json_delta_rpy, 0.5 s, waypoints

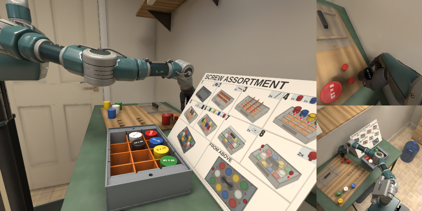R 724 -278 958, -2 -1 -100, 86 51 -2, 24, tips 15 20 124, 15 73 126, 6 44 69, -10 40 61, -21 40 55. Base. Camera 284 -881 1162, 42 88 -25, 91 -42 3

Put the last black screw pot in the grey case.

{"arm": {"position": {"x": -79.0, "y": -30.5, "z": 52.6}, "rotation": {"roll": 0.0, "pitch": 0.2, "yaw": 0.9}, "grip": 0.10, "thumb": {"thumb_x": 0.3, "thumb_y": 11.1, "thumb_z": -1.6}, "index": {"index_x": 0.6, "index_y": -11.3, "index_z": -1.9}, "middle": {"middle_x": 0.0, "middle_y": 0.0, "middle_z": -4.3}, "ring": {"ring_x": 0.0, "ring_y": 0.4, "ring_z": -3.4}, "little": {"little_x": -0.3, "little_y": 0.7, "little_z": -2.8}}}
